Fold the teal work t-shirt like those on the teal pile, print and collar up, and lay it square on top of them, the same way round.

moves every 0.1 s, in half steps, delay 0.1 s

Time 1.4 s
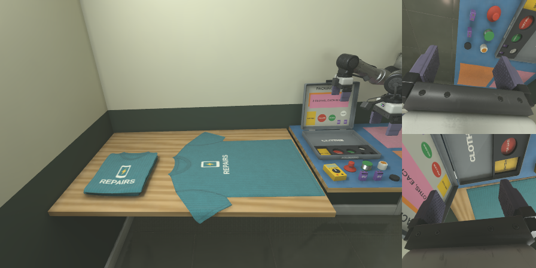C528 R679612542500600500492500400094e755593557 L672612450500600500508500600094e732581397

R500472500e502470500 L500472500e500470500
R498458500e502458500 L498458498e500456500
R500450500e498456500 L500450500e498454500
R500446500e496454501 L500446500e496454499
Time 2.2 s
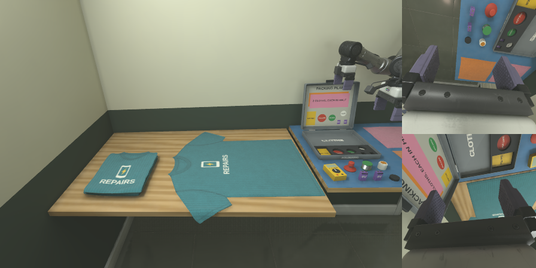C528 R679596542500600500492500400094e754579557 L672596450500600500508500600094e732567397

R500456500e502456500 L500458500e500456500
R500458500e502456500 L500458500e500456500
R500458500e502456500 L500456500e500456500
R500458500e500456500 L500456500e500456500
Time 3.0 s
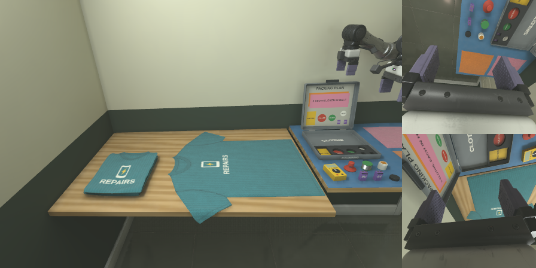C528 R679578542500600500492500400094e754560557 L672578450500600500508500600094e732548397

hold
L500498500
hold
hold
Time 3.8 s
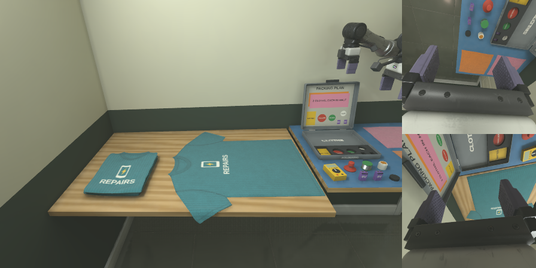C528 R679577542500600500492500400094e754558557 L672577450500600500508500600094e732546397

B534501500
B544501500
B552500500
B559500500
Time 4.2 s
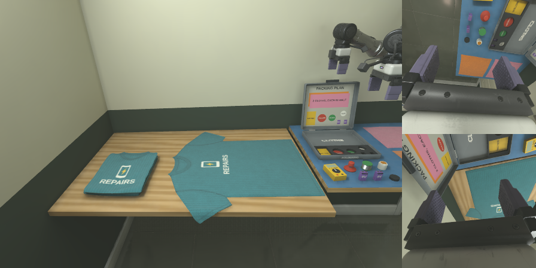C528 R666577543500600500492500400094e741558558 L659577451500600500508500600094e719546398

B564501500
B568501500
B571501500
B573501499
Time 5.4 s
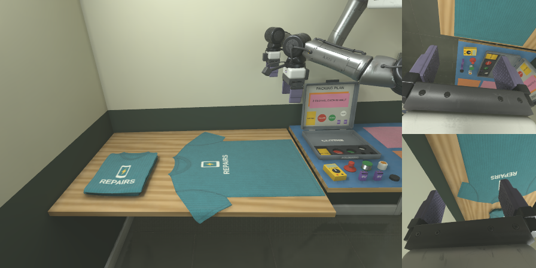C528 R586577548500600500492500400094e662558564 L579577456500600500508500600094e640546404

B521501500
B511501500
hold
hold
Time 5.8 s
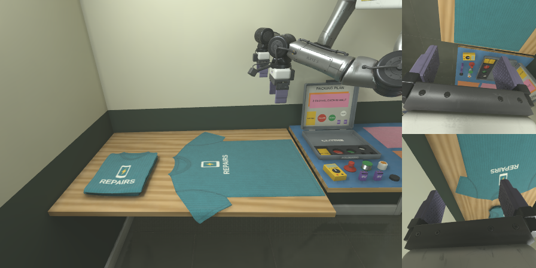C528 R576577549500600500492500400094e652558564 L569577457500600500508500600094e630546404

hold
hold
hold
hold
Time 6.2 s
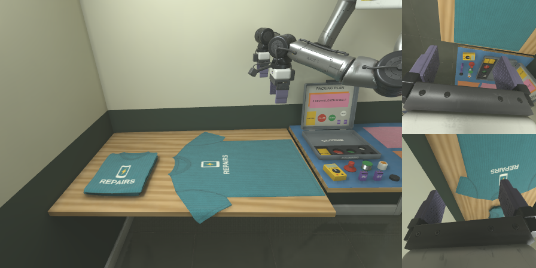C528 R577577549500600500492500400094e652558564 L569577457500600500508500600094e630546404

B504500500
B511500500
B519500500
B527500500
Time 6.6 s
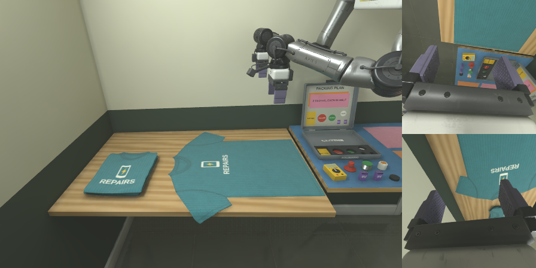C528 R575577549500600500492500400094e651558564 L567577457500600500508500600094e628546404

B534500501
B541501501
B547501501
B553501501
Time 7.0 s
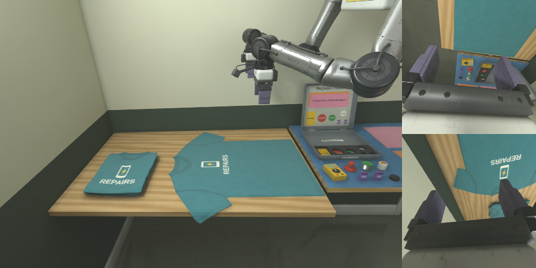C528 R560577550500600500492500400094e637558565 L552577458500600500508500600094e615546405

B558500501
B562500501
B566501501
B570501501
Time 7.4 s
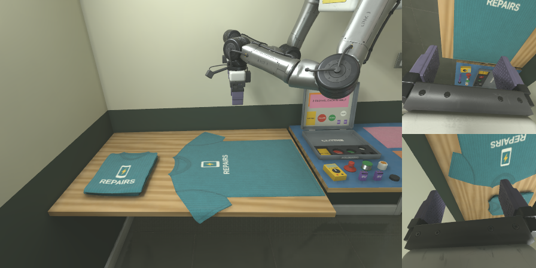C528 R535577552500600500492500400094e614558567 L528577460500600500508500600094e592546407

B573501501
B575501501
B576500501
B576500501
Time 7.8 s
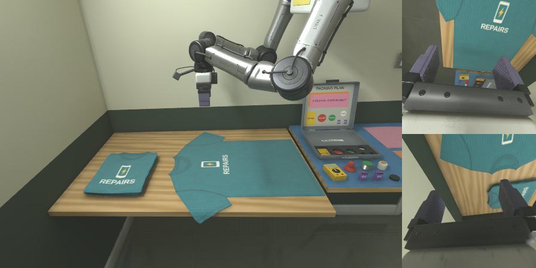C528 R505577553500600500493500400094e584558568 L498577461500600500507500600094e563546408

B576501501
B575501501
B572500501
B569500501
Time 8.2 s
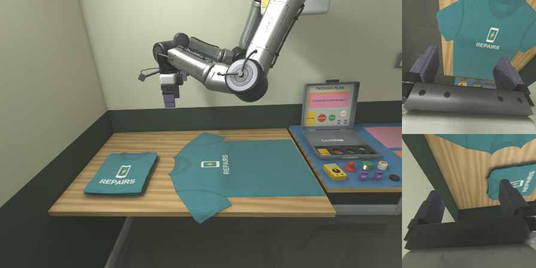C528 R473577555500600500493500400094e553558570 L467577463500600500507500600094e532546410

B565500501
B561500501
B557500501
B551500501
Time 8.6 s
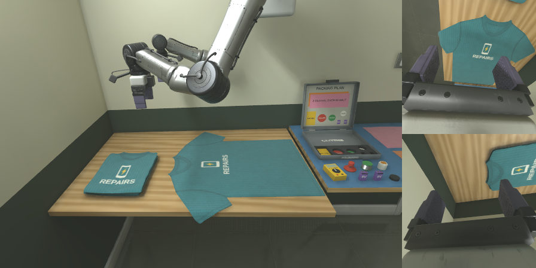C528 R447577557500600500493500400094e525558572 L441577464500600500507500600094e505546412

B545500500
B539500500
B532500500
B524500501
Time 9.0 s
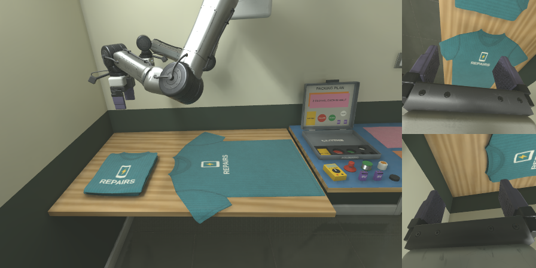C528 R429577558500600500493500400094e506558574 L422577465500600500507500600094e486546413

B516500500
B509500500
hold
hold
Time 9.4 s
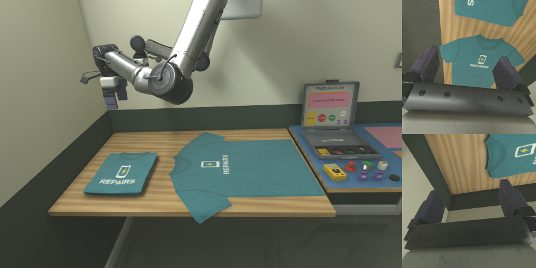C528 R423577558500600500493500400094e498558574 L416577466500600500507500600094e478546414

hold
hold
hold
B500500501
B500500506
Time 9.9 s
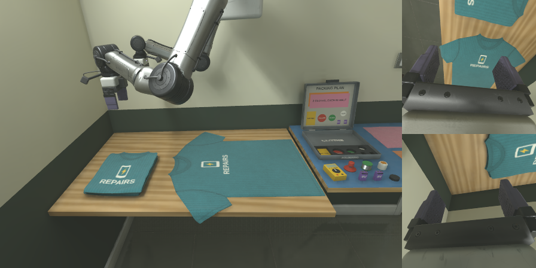C528 R423577558500600500493500400094e498558574 L417577466500600500507500600094e478546414

B500500513
B500500521
B500500527
B500500534
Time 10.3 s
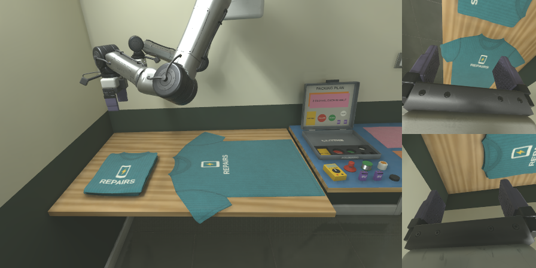C528 R421577553500600500498500400094e496558573 L419577461500600500502500600094e481546412

B500500540
B500500547
B500500553
B500500559
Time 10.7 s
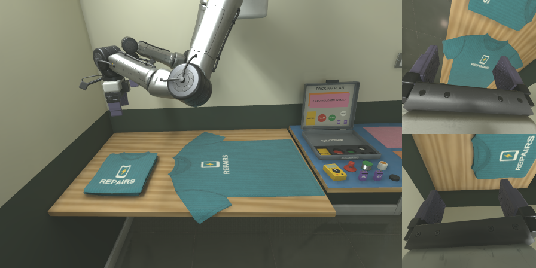C528 R416577539500600500510500400094e489558568 L425577447500600500490500600094e492546407

B500500564
B500500568
B500500573
B500500577
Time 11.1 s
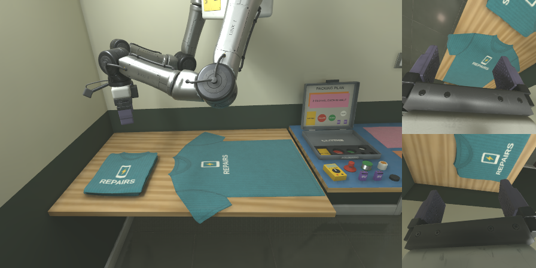C528 R412577517500600500528500404094e478558559 L438577428500600500472500596094e510546401

B500500581
B500500583
B500500586
B500500588
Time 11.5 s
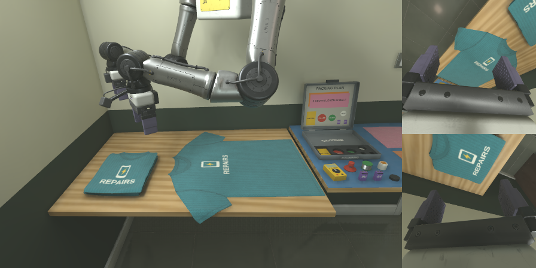C528 R412577488500600500549500413094e468558545 L458577408500600500451500587094e535546398

B500500589
B500500590
B500500589
B500500589
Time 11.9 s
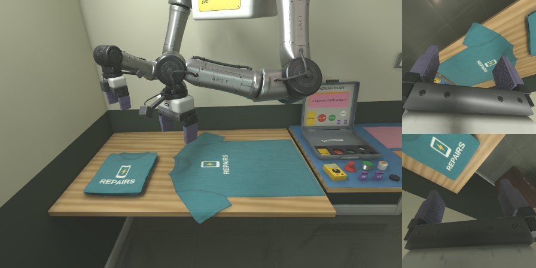C528 R421577458500600500570500428094e460558527 L486577391500600500430500572094e562546401

B500500587
B500500586
B500500585
B500500582
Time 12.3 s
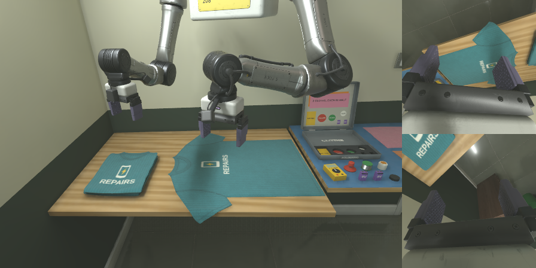C528 R436577431500600500585500448094e457558507 L515577383500600500415500552094e587546412

B500500578
B500500574
B500500570
B500500565
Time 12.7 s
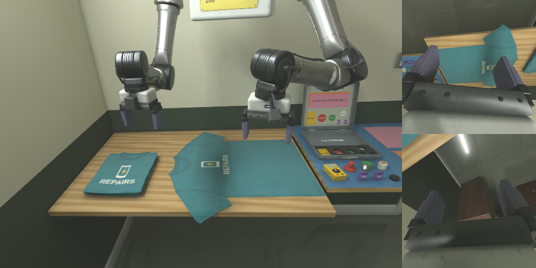C528 R455577411500600500595500468094e458558490 L543577382500600500405500532094e607546426

B500500560
B500500555
B500500549
B500500543
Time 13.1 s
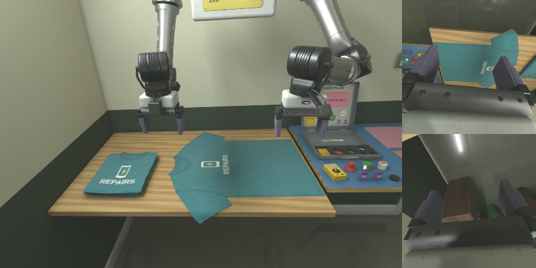C528 R472577399500600500599500485094e462558477 L564577385500600500401500515094e620546440

B500500536
B500500530
B500500523
B500500516
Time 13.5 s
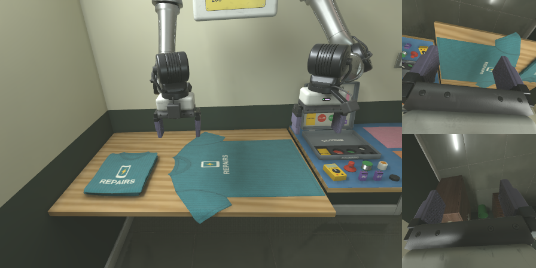C528 R483577394500600500600500495094e466558469 L576577389500600500400500505094e626546450

B500500508
hold
hold
hold
R500510500e500510500 L500510500e500510500
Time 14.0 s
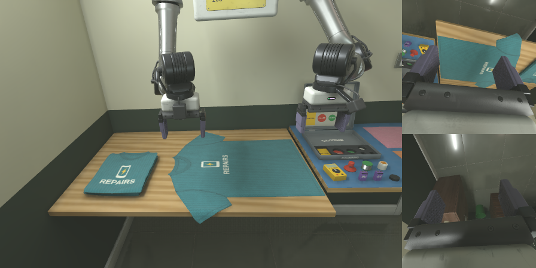C528 R486577392500600500600500497094e467558467 L578577389500600500400500503094e628546452

R500526500e500526500 L500526500e500526500
R500544502e500540500 L500544500e500540500
R500552500e500546502 L500552500e498546502
R500554500e500546502 L500554500e498546502
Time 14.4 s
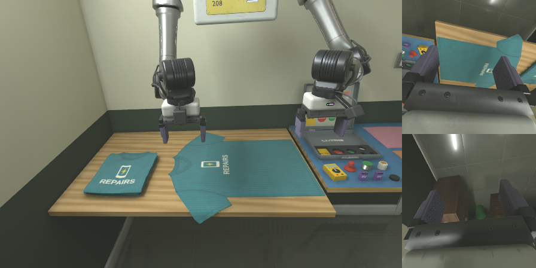C528 R486582393500600500600500497094e467563467 L578582389500600500400500503094e628551452

R500550500e500544502 L500548500e500546502
R500544500e500544500 L500542500e500544500
R500532500e499544496 L500532500e502542498
R500516500e499530496 L500518500e502528498
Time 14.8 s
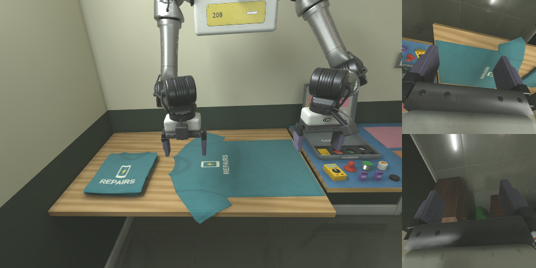C528 R486592393500600500600500497094e467572468 L578592389500600500400500503094e628560453

hold
hold
hold
hold
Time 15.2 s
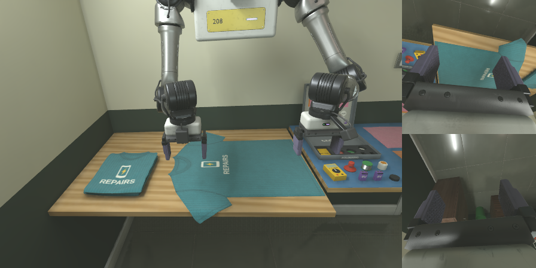C528 R486594392500600500600500497094e467576467 L578594389500600500400500503094e628564452

R497510513500492500500 L505510513500508500500
R491520526500486500496 L511522524500516500496
R488530539500480500500 L517530535500520500500
R488534539500478500494 L518532537500522500494
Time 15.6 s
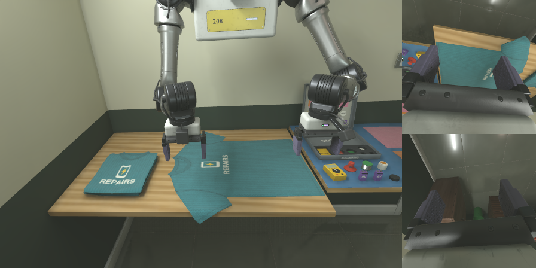C528 R485596395500600500600500501094e465576470 L579596392500600500400500509094e630564454

R486536542500474500500 L521534541500526500500
R483540548500472500500 L522540547500528500494
R483542555500470500500 L526544548500530500500
R483544557500470500500 L527546552500532500497
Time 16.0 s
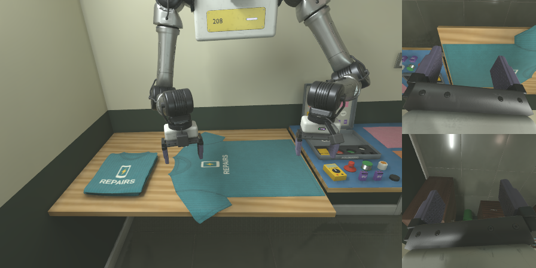C528 R482604404500600500598500519094e458578479 L583603400500600500403500526085e637563462

R481548559502468500500 L527548554500536500500
R480550561502464500500 L528548558500536500497
R478552564500462500490 L530550559500538500500
R479552566500462500487 L531552561500538500496
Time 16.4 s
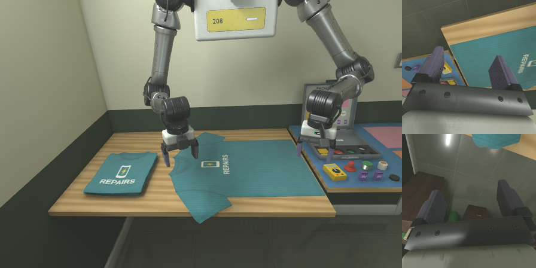C528 R478613416500600501591500542088e449577491 L589613411500600500413500549079e645561470

R479554568500462500500 L531554563502540500500
R479554568500462500497 L531556563502540500497
R477556570500462500500 L533556563500540500500
R477556570500462500496 L534556565500540502497
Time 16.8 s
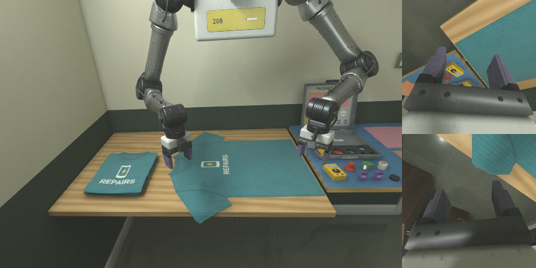C528 R474624429500600500576500565072e439573503 L595624424500600500430500572072e653557478

R477554568500462498500 L532554565500540502500
R479552566500462498497 L531552561500538500497
R479552566500462500500 L530552559500538500500
R481550565500464500497 L530550559500538500497
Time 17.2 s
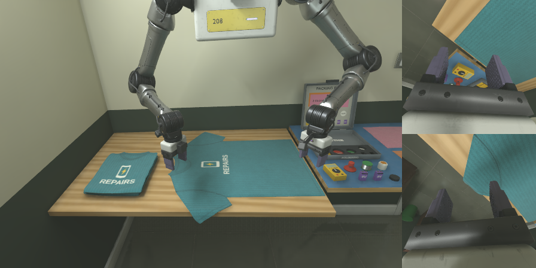C528 R469635443500600500556500583065e430568512 L602636437500600500453500588066e658553484

R482548561500466500500 L528548556500536500500
R479546557500468500500 L527546554500534500497
R482542553500470500500e484486520 L524544550500530500500
R484540550500472500496e487488517 L524540546500528500500
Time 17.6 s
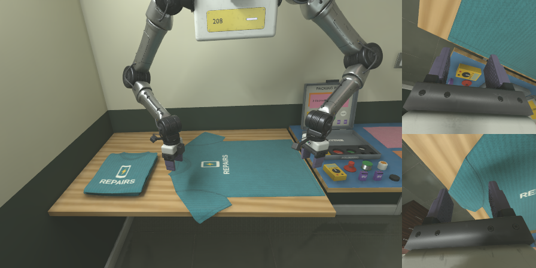C528 R465646456500600500533500594062e424563517 L608646449500600500478500598060e661551488

R485536546500474500500e488488513 L521536543500526500500
R486532542500476500500 L520532539500526500496
R489530537500478500500 L517528535500522500500
R490526531500482500500 L516524529500518500500
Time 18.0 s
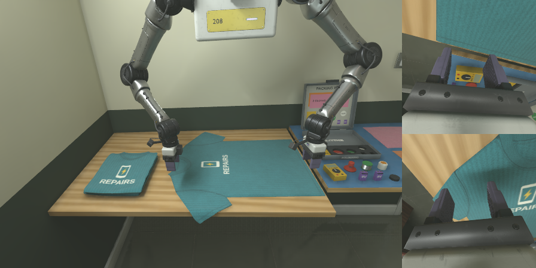C528 R462653466500600500515500599058e422561520 L612654457500600500497500600056e661551490

R493514518500490500500 L509516516500510500500
R497504507500496500497 L503506505
R500500500500498500497
R500500500500500500497
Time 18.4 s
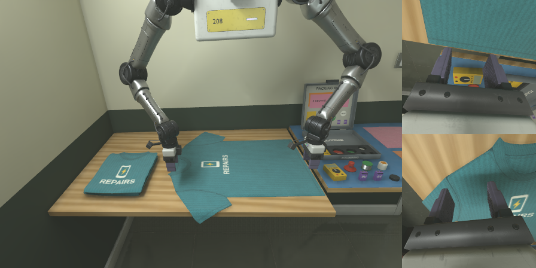C528 R461657470500600500506500600058e421560521 L614657461500600500506500600056e661551491

hold
hold
hold
R504512499 L502512500
R504526501 L504526501
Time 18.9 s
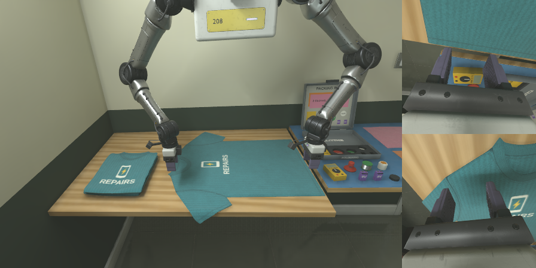C528 R461657470500600500506500600055e421560521 L615657461500600500506500600056e661551491

R507538503 L507538503
R509542502 L509544502
R511548502 L511548502
R509550502 L511550502
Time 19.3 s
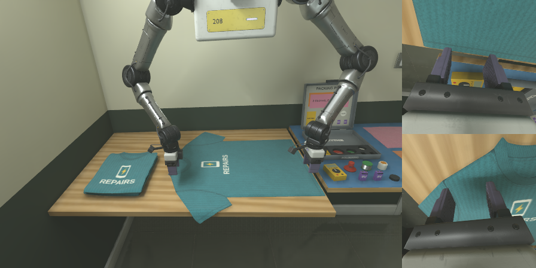C528 R462664471500600500506500600055e425563519 L616664462500600500506500600056e658554491

R509550502 L509548504
R507546503 L509546504
R507540503 L509540502
R506530501 L506532501
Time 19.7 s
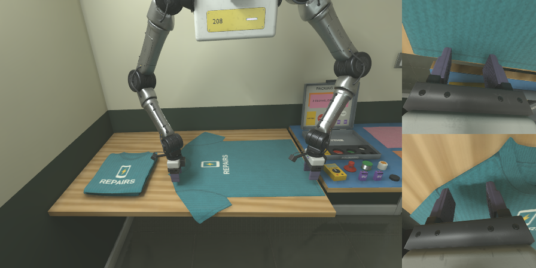C528 R464674471500600500506500600055e431568516 L618674463500600500505500600056e653559490

R504518501 L502518502
hold
hold
hold
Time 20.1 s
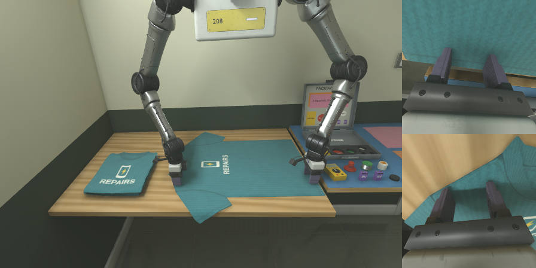C528 R465678472500600500506500600055e435570515 L619679463500600500506500600056e650561489

R498506500 L502506500
R500512500 L504512499
R500510500
L502504498
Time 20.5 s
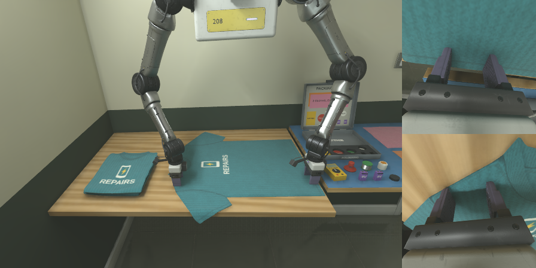C528 R465680471500600500506500600055e435570514 L619680463500600500505500600056e649562489

hold
hold
R500504500 L500504500
R500506500 L500506500
hold
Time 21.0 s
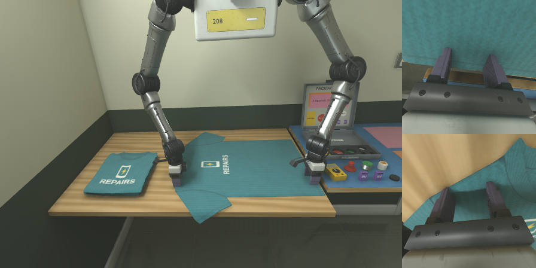C528 R465680471500600500506500600055e436570514 L619680463500600500505500600056e648562489

hold
hold
R500502500500500500493 L500504500500500500492
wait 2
R500502500500500500504
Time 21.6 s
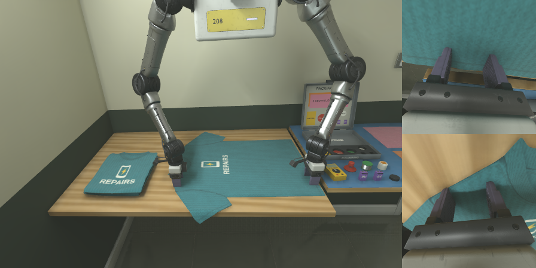C528 R465680471500600500506500600055e436571514 L619680463500600500505500600056e648562489

hold
hold
hold
hold
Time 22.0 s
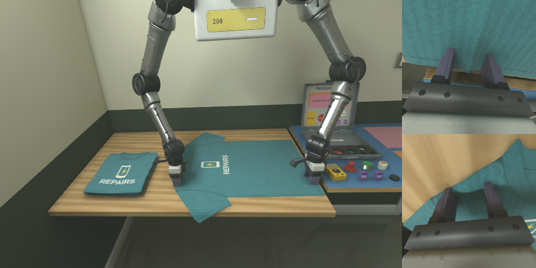C528 R465680471500600500506500600049e436571514 L619680462500600500505500600048e648562489

R500502500500500500492 L500504502500500500493
hold
hold
hold
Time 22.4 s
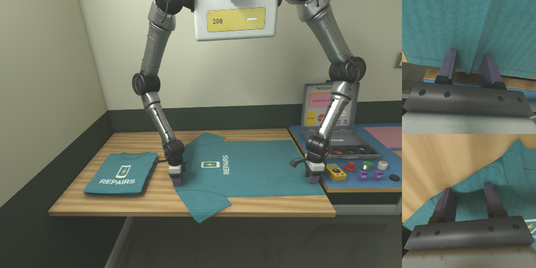C528 R465680471500600500506500600048e436571514 L619680462500600500505500600041e648562489

hold
hold
R498502500500500500493 L500504502500500500493
hold
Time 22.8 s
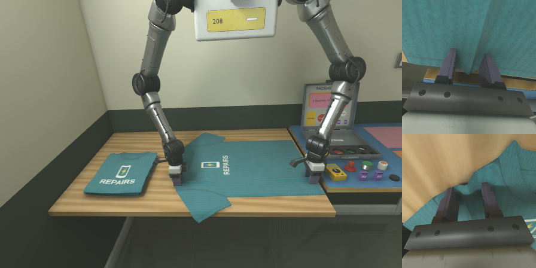C528 R465680471500600500506500600037e436571514 L619680462500600500505500600041e648562489

hold
hold
hold
hold
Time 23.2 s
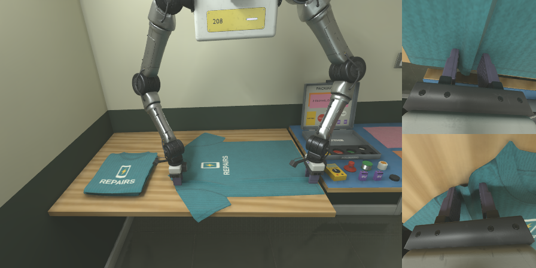C528 R465680471501600500506500600034e436571514 L619680463500600500505500600034e648563489

R498502500500500502493 L500504500500500500493
hold
hold
hold
